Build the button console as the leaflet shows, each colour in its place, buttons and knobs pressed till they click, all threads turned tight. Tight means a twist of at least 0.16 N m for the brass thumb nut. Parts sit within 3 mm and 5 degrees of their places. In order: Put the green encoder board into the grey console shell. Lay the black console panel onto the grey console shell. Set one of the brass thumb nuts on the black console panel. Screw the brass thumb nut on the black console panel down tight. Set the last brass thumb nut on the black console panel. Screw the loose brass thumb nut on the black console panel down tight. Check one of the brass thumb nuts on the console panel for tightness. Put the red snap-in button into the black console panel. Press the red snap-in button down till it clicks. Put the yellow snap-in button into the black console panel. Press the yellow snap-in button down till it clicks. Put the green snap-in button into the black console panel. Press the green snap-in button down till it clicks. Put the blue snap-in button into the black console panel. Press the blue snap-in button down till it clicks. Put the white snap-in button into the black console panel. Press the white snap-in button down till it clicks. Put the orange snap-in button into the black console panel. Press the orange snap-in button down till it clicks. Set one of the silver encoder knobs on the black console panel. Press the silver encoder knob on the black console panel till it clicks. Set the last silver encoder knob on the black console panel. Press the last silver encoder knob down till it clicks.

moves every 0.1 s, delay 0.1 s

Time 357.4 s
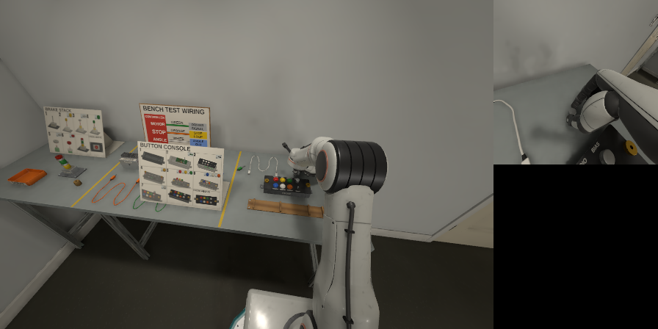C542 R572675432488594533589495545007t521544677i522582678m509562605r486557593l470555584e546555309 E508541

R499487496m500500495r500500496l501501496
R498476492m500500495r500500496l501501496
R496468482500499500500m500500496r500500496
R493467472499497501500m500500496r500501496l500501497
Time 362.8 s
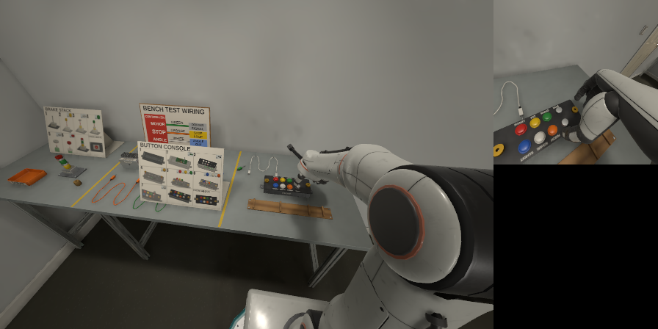C542 R566648393484594531584497554058t519509676i522615678m508562606r486557593l470555585e543534265 E508541

R495470474t501503500
R496478478i499501500
R497484483
R499492490
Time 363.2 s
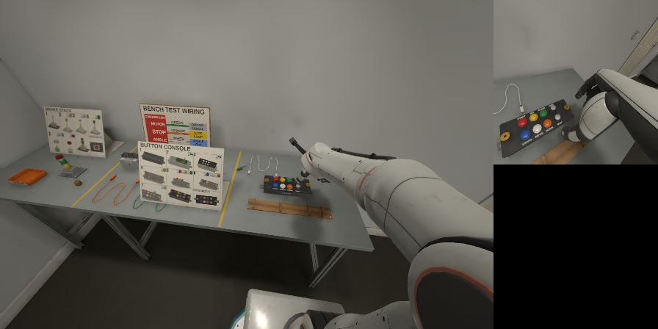C542 R564634383485594531584496554057t521513676i521619678m509562606r486557593l470555585e541533248 E508541

hold
hold
R500500500
hold
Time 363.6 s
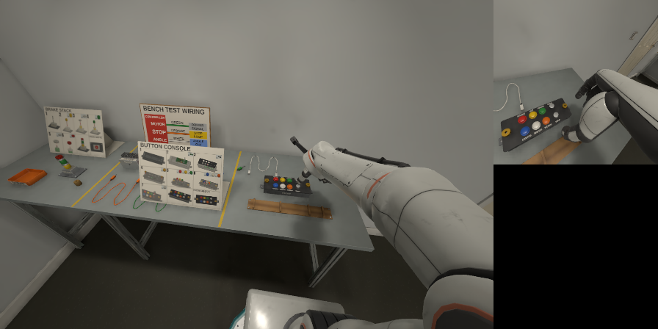C542 R564633381484594531584496554057t521513676i521620678m509562606r486557593l470555585e541533244 E508541

hold
hold
hold
hold
